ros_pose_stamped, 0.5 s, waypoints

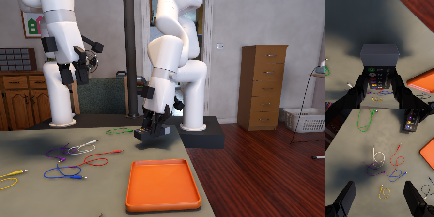R 468 -20 1010, -4 11 -99, 61 79 7, 89. L 411 189 860, 20 -23 -95, 73 68 0, 44. Camera 1050 296 1074, -97 -11 -24, -11 99 -1
right_pose: {position: {x: 0.4680, y: -0.0198, z: 1.0104}, orientation: {x: -0.319, y: -0.946, z: -0.047, w: 0.035}}
right_gripper: {position: 0.0890}
left_pose: {position: {x: 0.4114, y: 0.1889, z: 0.8598}, orientation: {x: 0.396, y: 0.905, z: -0.064, w: 0.141}}
left_gripper: {position: 0.0444}

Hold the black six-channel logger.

right_pose: {position: {x: 0.4681, y: -0.0199, z: 1.0104}, orientation: {x: -0.319, y: -0.946, z: -0.046, w: 0.036}}
left_pose: {position: {x: 0.4402, y: 0.2018, z: 0.8443}, orientation: {x: 0.578, y: 0.801, z: -0.091, w: 0.128}}
left_gripper: {position: 0.0346}
